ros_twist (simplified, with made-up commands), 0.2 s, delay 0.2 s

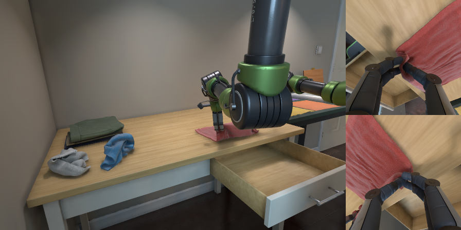R 489 -184 873, 14 16 -98, -62 -76 -21, 0, tips 0 -4 141, 12 5 144, -12 7 145. L 492 30 889, 1 -14 -99, 77 -62 10, 0, tips 0 6 143, 12 -8 145, -12 -6 144. Base. Camera -201 533 1184, 90 -36 -26, -38 -92 -5

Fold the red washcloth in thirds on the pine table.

right_twist: {linear: {x: 0.054, y: 0.005, z: -0.032}, angular: {x: -0.08, y: 0.14, z: 0.02}}
right_gripper: {position: 0.000}
right_thumb: {thumb_x: 0.000, thumb_y: 0.000, thumb_z: 0.000}
right_index: {index_x: 0.000, index_y: 0.000, index_z: 0.000}
right_middle: {middle_x: 0.000, middle_y: 0.000, middle_z: 0.000}
left_twist: {linear: {x: 0.068, y: 0.002, z: -0.048}, angular: {x: 0.10, y: 0.30, z: 0.04}}
left_gripper: {position: 0.000}
left_thumb: {thumb_x: 0.000, thumb_y: 0.000, thumb_z: 0.000}
left_index: {index_x: 0.000, index_y: 0.000, index_z: 0.000}
left_middle: {middle_x: 0.000, middle_y: 0.000, middle_z: 0.000}
cmd_vel: {linear: {x: 0.000, y: 0.000}, angular: {z: 0.00}}
